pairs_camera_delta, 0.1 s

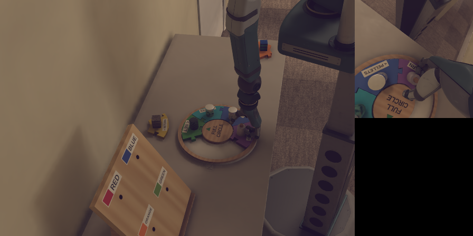R 224 34 1529, -49 43 75, 77 62 14, 41, tips 16 16 124, 23 71 95, 4 74 100. Base. Camera 2039, -9 -71 -70

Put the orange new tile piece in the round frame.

position x=+1 y=+0 z=-1 grip=+1 thumb thumb_x=+0 thumb_y=+0 thumb_z=-1 index index_x=+0 index_y=+0 index_z=+0 middle middle_x=+0 middle_y=+0 middle_z=+0 | base forward=+0 left=+0 turn_left=+0.0
